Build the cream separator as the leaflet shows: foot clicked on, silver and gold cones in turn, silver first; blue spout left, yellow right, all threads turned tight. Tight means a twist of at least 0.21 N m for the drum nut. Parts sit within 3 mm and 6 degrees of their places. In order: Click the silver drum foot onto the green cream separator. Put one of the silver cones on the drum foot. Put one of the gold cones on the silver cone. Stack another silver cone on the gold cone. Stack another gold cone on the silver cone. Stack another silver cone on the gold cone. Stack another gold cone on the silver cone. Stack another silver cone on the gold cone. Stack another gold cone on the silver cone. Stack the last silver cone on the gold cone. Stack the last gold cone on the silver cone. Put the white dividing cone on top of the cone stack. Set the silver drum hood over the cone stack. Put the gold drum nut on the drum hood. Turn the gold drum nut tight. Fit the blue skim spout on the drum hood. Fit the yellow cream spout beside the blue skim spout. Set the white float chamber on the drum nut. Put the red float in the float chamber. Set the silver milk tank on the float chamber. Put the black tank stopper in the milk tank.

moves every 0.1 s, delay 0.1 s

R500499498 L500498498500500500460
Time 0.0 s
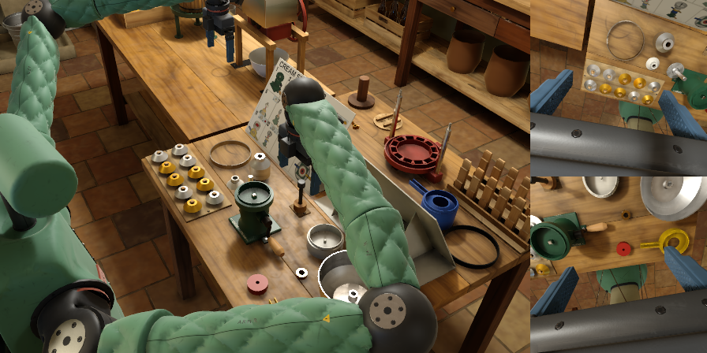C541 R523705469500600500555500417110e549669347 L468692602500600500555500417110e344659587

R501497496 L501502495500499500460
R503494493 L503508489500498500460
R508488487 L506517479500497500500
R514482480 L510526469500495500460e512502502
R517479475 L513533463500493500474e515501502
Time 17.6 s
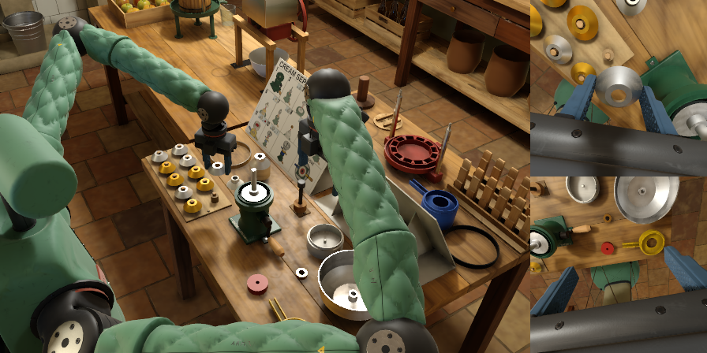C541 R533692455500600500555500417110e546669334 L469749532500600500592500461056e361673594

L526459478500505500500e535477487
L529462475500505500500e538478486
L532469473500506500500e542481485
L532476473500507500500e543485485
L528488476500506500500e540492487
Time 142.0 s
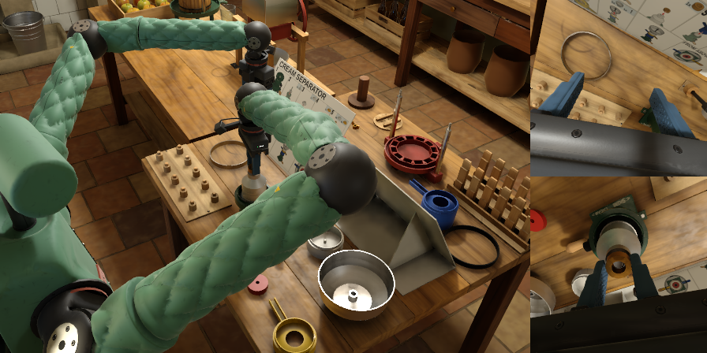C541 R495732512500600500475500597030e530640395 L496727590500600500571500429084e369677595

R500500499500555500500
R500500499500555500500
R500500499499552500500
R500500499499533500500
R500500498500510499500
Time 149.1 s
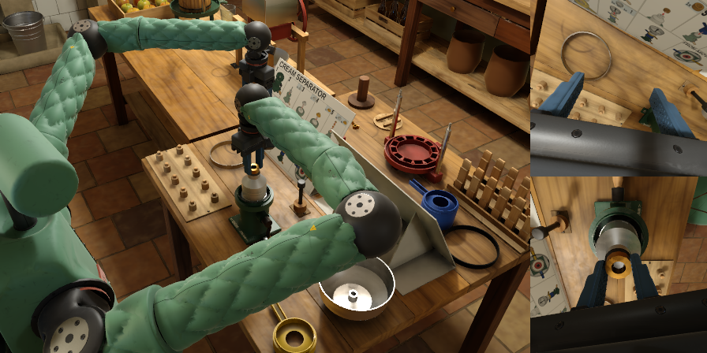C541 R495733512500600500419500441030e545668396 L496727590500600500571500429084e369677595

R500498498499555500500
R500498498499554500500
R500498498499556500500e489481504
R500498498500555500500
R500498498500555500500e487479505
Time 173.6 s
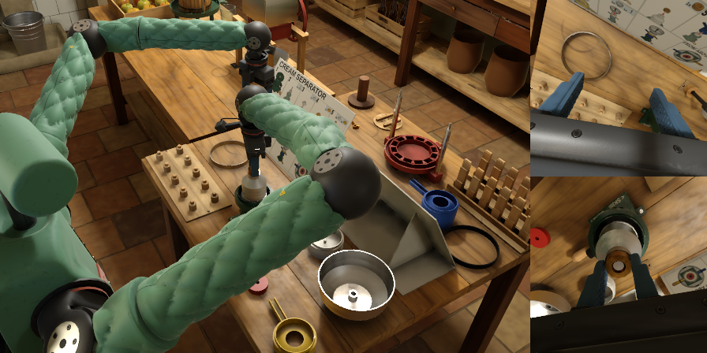C541 R495734512499600500487500599030e533644395 L496727590500600500571500429084e369677595

hold
hold
hold
R500499499501503500500
R500500499501506500500
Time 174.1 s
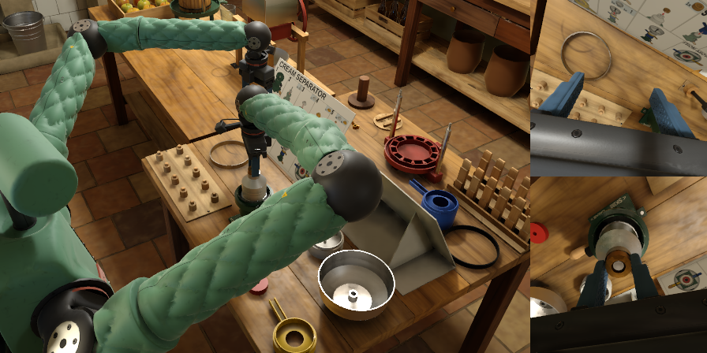C541 R495734512499600500479500598030e534645395 L496727590500600500571500429084e369677595

R500500499500505500500
R500500499500503500500
hold
hold
hold
R500499499500500500500
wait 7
R500499499500500500514
hold
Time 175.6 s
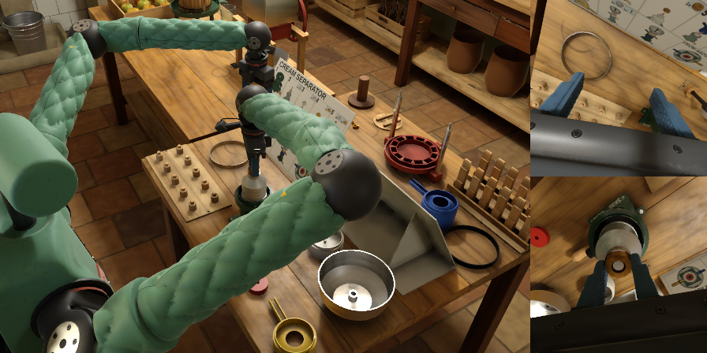C541 R495734512499600500484500599030e533645395 L496727590500600500571500429084e369677595

hold
hold
R499497498
R499494498
R499490498501501500500
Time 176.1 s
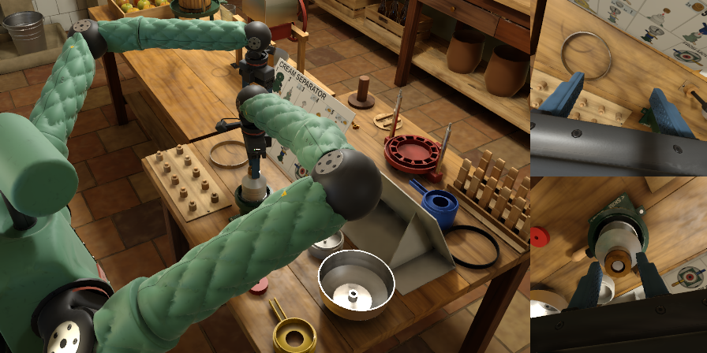C541 R495734512499600500484500599044e533645395 L496728590500600500571500429084e369677595

R499482498
R499474498
R500471499
R500473499
R499479499
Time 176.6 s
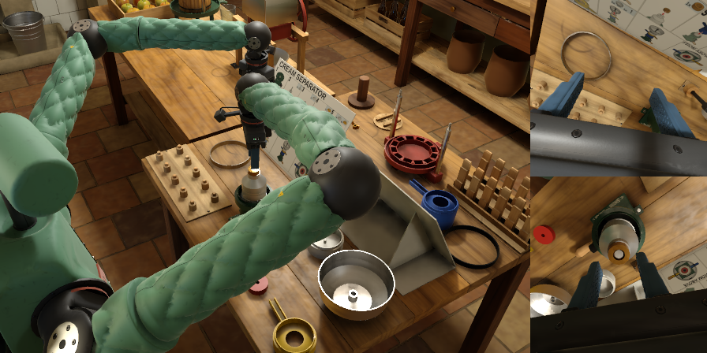C541 R495724511499600501485499599044e532642392 L496727590500600500571500429084e369677595

R499488498
R500494498
hold
hold
hold
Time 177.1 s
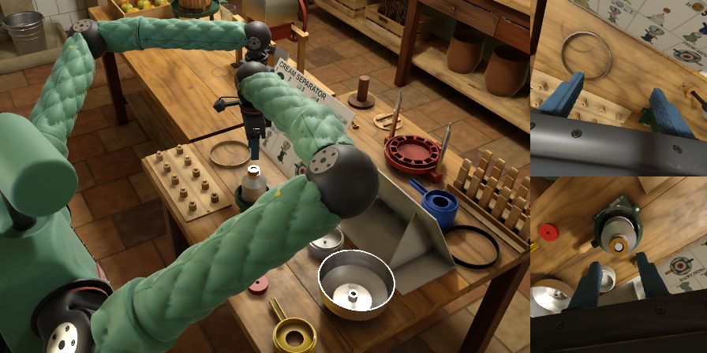C541 R495718511499600501485499599044e531640391 L496728590500600500571500429084e369677595

B502496500
B506486500
B512474501
B518462501
B522453500
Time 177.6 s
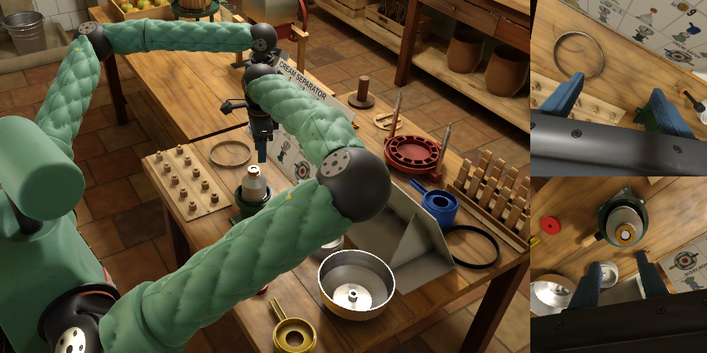C541 R502718507499600500484499599044e537640387 L503727586501600500571499429084e376677591

B524448500
B524447501
B523452500
B520458500
B515467500
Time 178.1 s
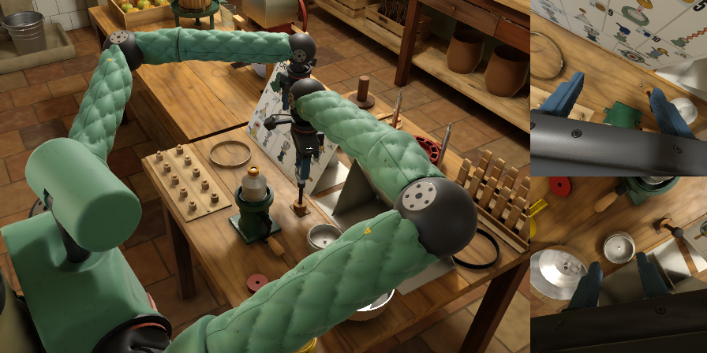C541 R528718491499600501484499599044e562640373 L529727570500600500571500429084e400677576

B509479499
hold
hold
hold
hold
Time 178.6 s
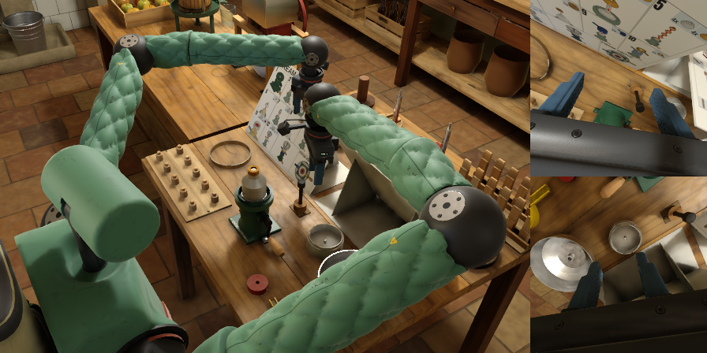C541 R534718487499600501484499599044e570639367 L535727566500600500571500429084e408677570

R503500498500500500500
hold
hold
hold
hold
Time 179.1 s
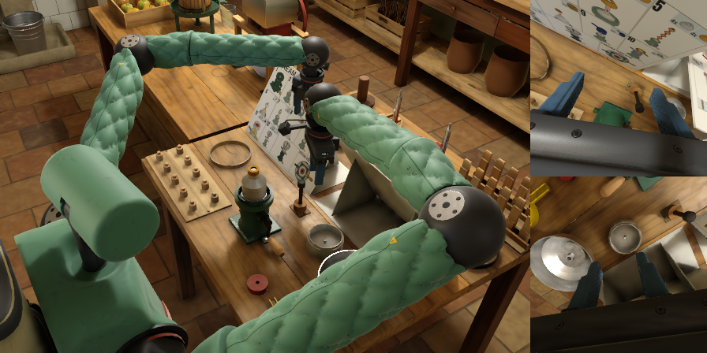C541 R535718487499600500484499599044e570640367 L536727565500600500571500429084e409677570

hold
Re499501506
R500499498e490489506
Re481478506
Re477474507
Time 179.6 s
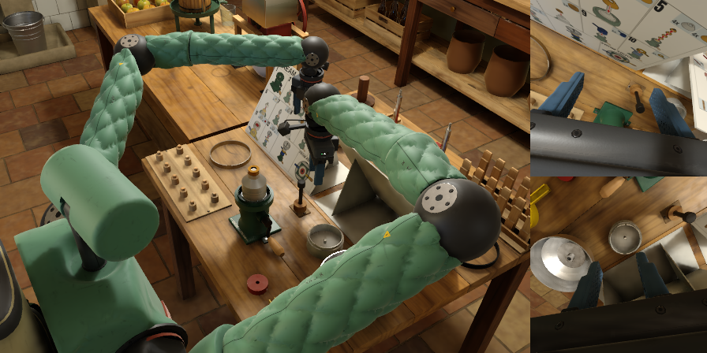C541 R535718487499600500484500599044e568637367 L536728566500600500571500429084e409677570

Re476475508
Re475477509
Re475478510
Re473478511
Re473480512
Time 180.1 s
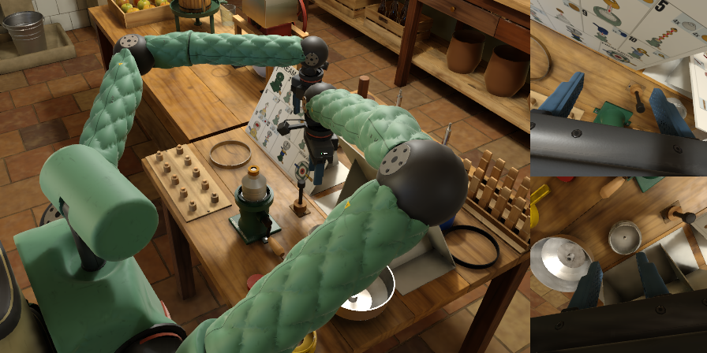C541 R534718487499600500484499599044e553621368 L535727566500600500571500429084e409677570

Re472481514
Re477486513
hold
hold
hold
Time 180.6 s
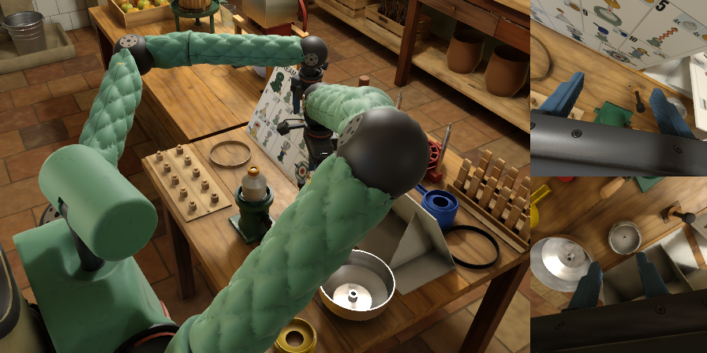C541 R534718487499600500484499599044e539610371 L535727566500600500571500429084e409677570

hold
hold
R505493501500498500540
R513488503500496499540
R528487507500492499540e513512508
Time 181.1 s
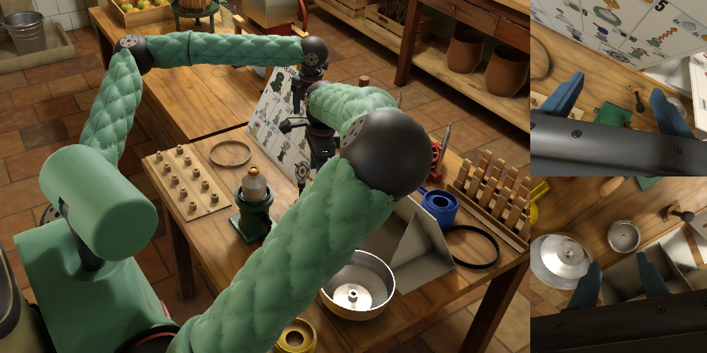C541 R536716488499600500482499598057e540611370 L535727566500600500571500429084e409677570

R541488512501487498540
R548492515501483498524
R549495515501482497500
R549498515502482497500
R546500514502481497500e524528515
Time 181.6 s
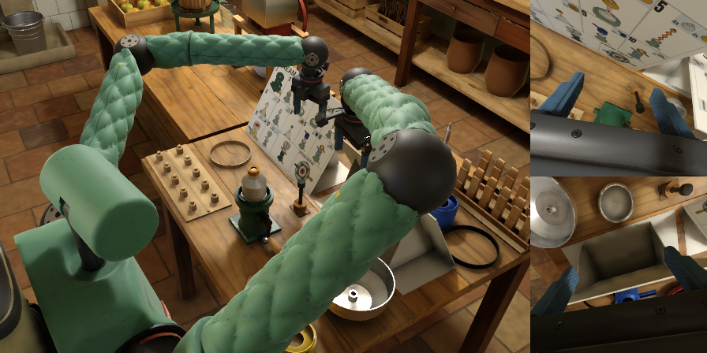C541 R560712496503600502456500590110e550619372 L536728566500600500571500429084e409677570

R546502514502481497500e523528516
R546503514502481497500e523531517
R547506514502480497500e524534517
R545509514503480497500e523534517
R544510514503481498500
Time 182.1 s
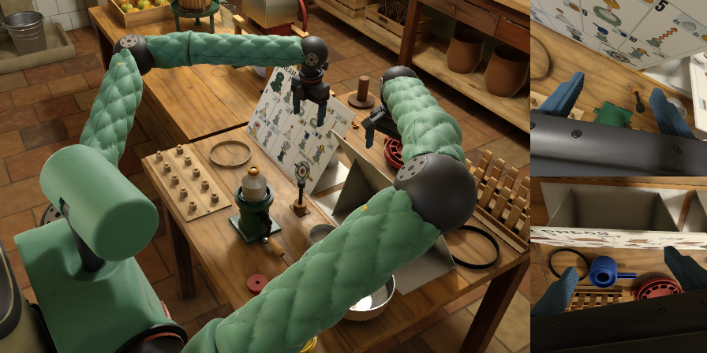C541 R585715504505600506426500568110e562633376 L535728566500600500571500429084e409677570

R544512513503480498500
R543515513503480498500
R542518513503481498500
R541521513504481498500
R539525512504481498500e515542522
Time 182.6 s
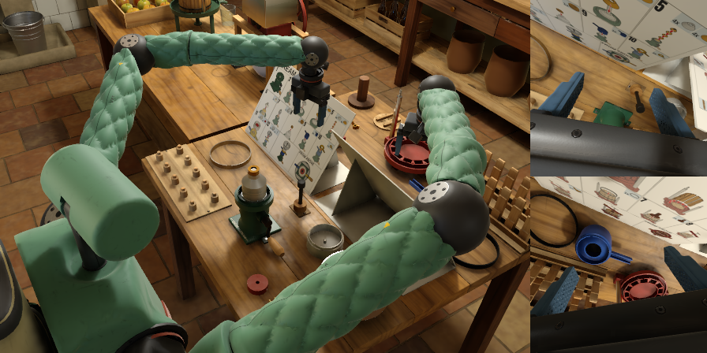C541 R609724513505599513407499536110e573650382 L536727566500600500571500429084e408677570

R537529511503481498500
R534533511503482499500
R530539509503485500500
R526544508503487499500
R520548505502490499500
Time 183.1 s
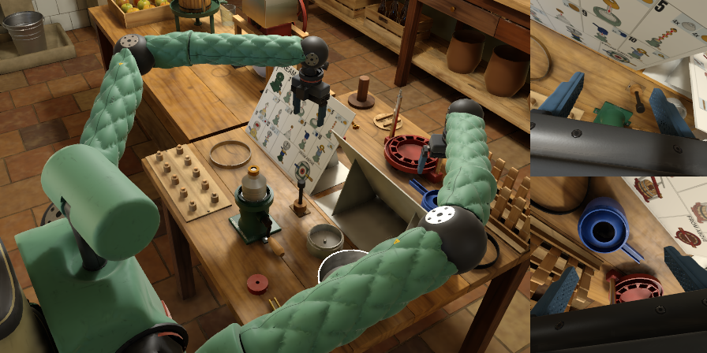C541 R628743519500598519400499504110e580671389 L536728566500600500571500429084e408677570

R513547503502493500500e504541520
R506536501e502531517
R501522500501499499500
R500509499
hold
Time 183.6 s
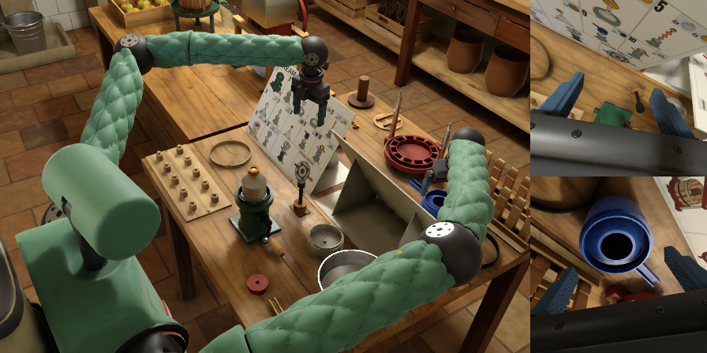C541 R633763521499598521400500495110e583685393 L536727566500600500571500429084e408676570

R499499498500500500500
hold
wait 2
R500497498
hold
hold
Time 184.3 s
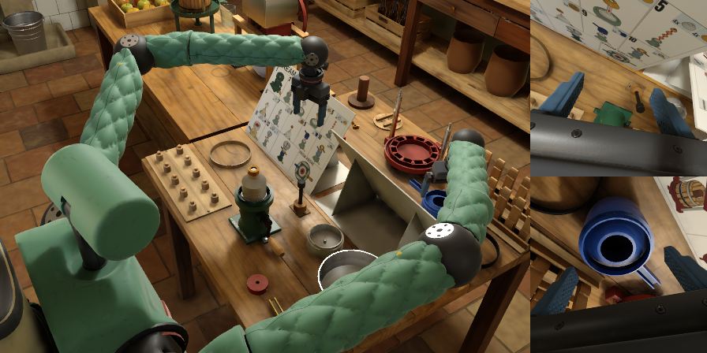C541 R633763521499598521400500495110e583685393 L535727566500600500571500429084e408676570

hold
Re496507513
Re492499517
Re489494519
Re488493521
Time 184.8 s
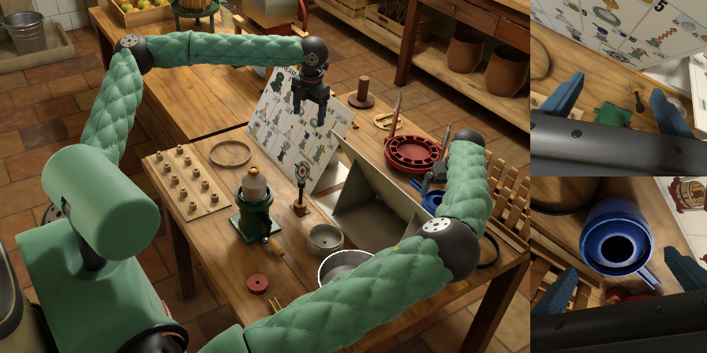C541 R633764521499598521400500495110e582683395 L536728566500600500571500429084e408677570

Re488494521
Re488495521
hold
hold
hold
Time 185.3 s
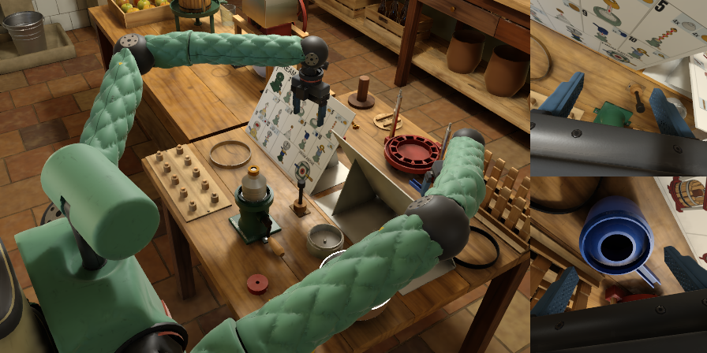C541 R633763521499598521400500495110e577673399 L535727566500600500571500429084e408676570

hold
hold
R499502498
R499507499
R499515499e506529509
R500520499e509536506
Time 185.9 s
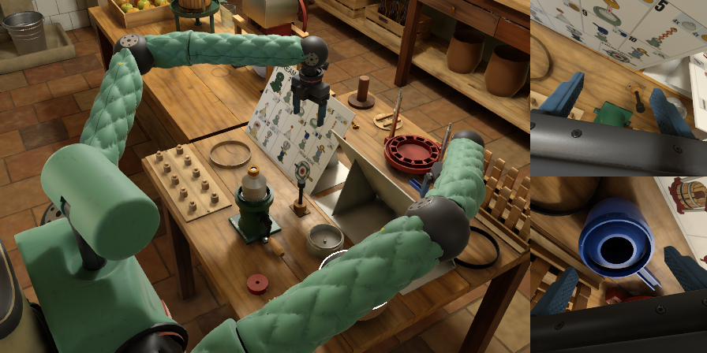C541 R633765521499598521400500495110e577675399 L535727566500600500571500429084e408676570

R500520498e509536505
R500515498e507532506
R499508498e505527506
R499503498e503522508
Re501518509
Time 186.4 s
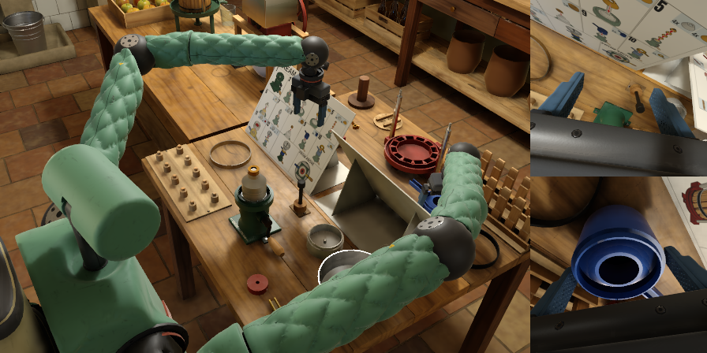C541 R633774521499598521400500495110e582685397 L536727566500600500571500429084e408677570

R500500498
R500499499
hold
hold
hold
R499498498500500500460
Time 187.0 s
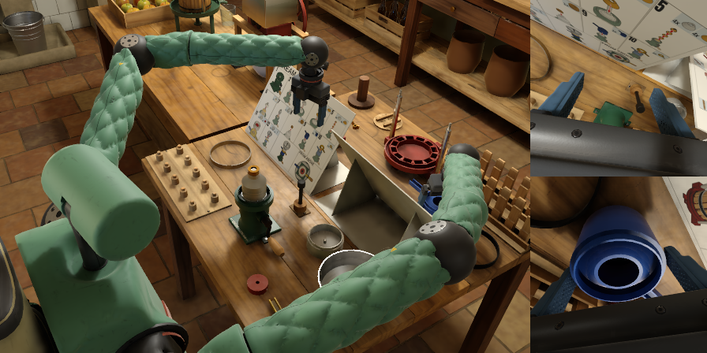C541 R633775521499598521400500495110e582687397 L535727566500600500571500429084e408677570

R499498498500500500460
R500498499500500500460
R500498499500500500490
R499494499500500500490
R499486498500500500490
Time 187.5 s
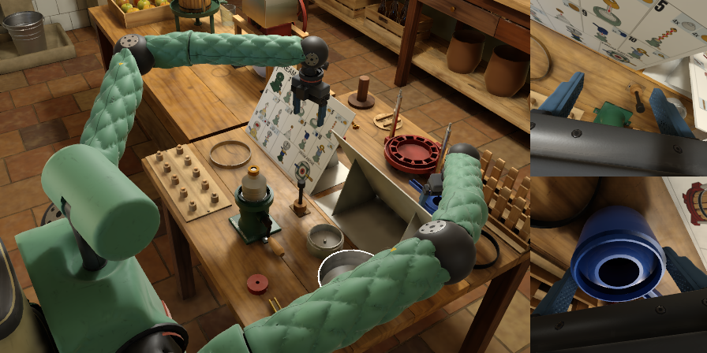C541 R633775521499598521400500495104e582687397 L536727566500600500571500429084e408677570

R499472498
R499458498
R496449498
R494444497
R491444496e491481505
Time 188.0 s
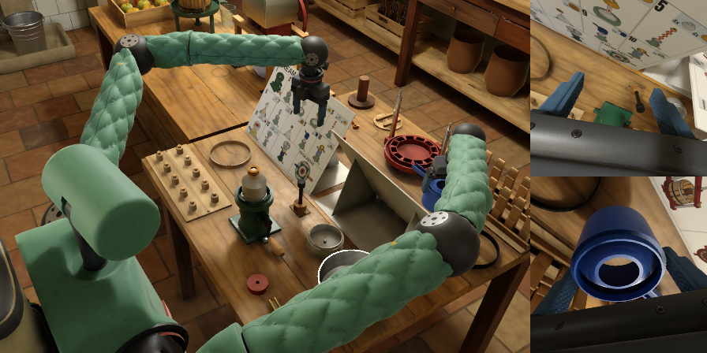C541 R632756520499598521400500495104e581679394 L535727566500600500571500429084e408677570

R487445496
R483445496
R481448494
R478449493
R474450494e489479500
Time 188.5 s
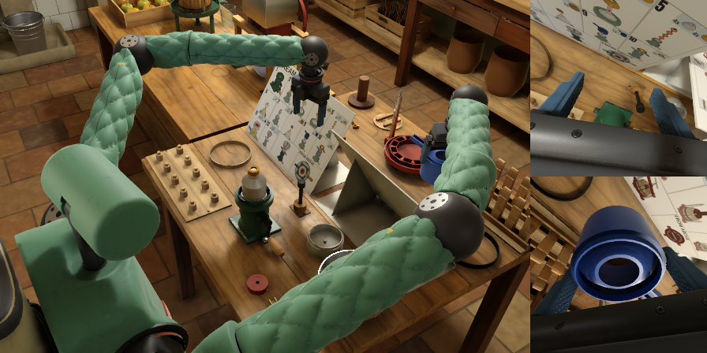C541 R624727518499598521400500495104e577663389 L535727566500600500571500429084e408677570

R470453493e488478500
R466454493
R464457493
R461459492
R459463492
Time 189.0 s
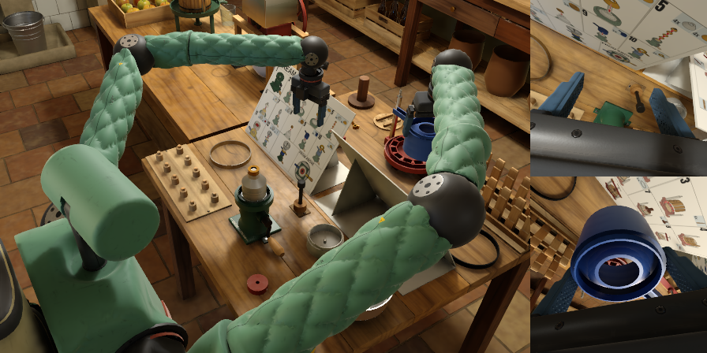C541 R606703516499598521400500495104e570646382 L535727566500600500571500429084e408677570

R455466492500500500500e486480498
R453470493e485480499
R452473494e487483500
R450477494e487485500
R449482493e487486500
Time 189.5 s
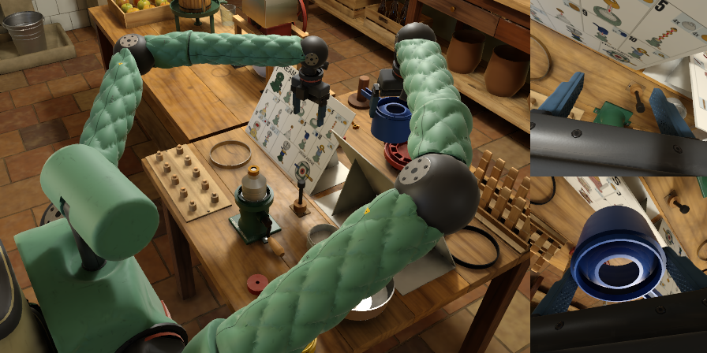C541 R581687512499598521400500495104e562632375 L535727566500600500571500429084e408677570

R447485494e487487502
R445487495e487487504
R446492496e487489506
R446496496e487490507
R445500497e486491509
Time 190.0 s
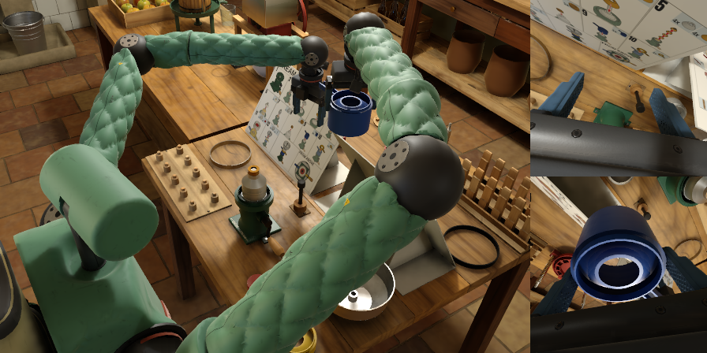C541 R552682510499598521400500495104e553621371 L535727566500600500571500429084e409677570

R446503497e486492511
R446507498e486493513
R447512499e487494516
R449516499e487496518
R451520500e487497520
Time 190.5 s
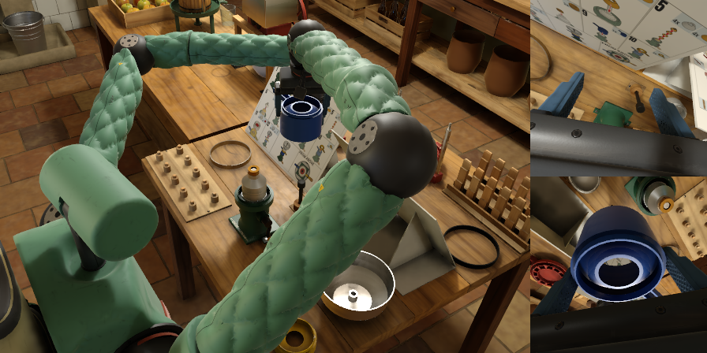C541 R523686510499598521400500495104e543614374 L535727566500600500571500429084e409677570

R452525501
R456529501
R462535501
R470538501e492506527
R479536500e494507525
